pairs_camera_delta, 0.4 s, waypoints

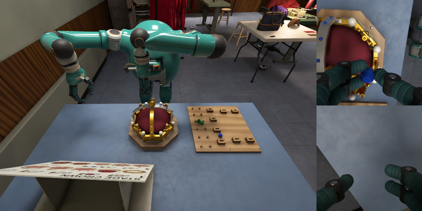R -359 -48 704, 1 71 70, -45 63 -63, 40, tips 0 -29 145, 12 28 146, -12 28 146. L -60 -74 681, 3 71 70, 1 -70 71, 9, tips 0 14 145, 12 -11 146, -12 -13 146. Base. Camera 1421, -2 -72 -70

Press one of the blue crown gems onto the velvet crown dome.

R: position x=+0 y=+0 z=+0 grip=+1 thumb thumb_x=+0 thumb_y=+0 thumb_z=+0 index index_x=+0 index_y=+0 index_z=+0 middle middle_x=+0 middle_y=+0 middle_z=+0 | L: position x=-31 y=+24 z=+13 rotation rx=-0.1 ry=-0.2 rz=+0.3 grip=-9 thumb thumb_x=+0 thumb_y=-9 thumb_z=-4 index index_x=+0 index_y=+6 index_z=-2 middle middle_x=+0 middle_y=+7 middle_z=-3
